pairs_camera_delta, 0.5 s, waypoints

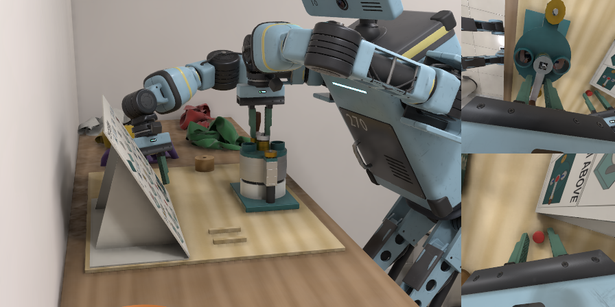R -189 73 1736, 23 97 -2, -75 17 -63, 38. L 73 -52 1660, 0 97 26, -99 5 -16, 25. Base. Camera 536, -1 -97 -25

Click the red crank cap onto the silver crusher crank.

R: position x=+0 y=+6 z=+2 grip=-38 | L: position x=+0 y=+0 z=+0 rotation rx=+0.1 ry=+0.0 rz=+0.0 | base forward=+0 left=+0 turn_left=+0.0
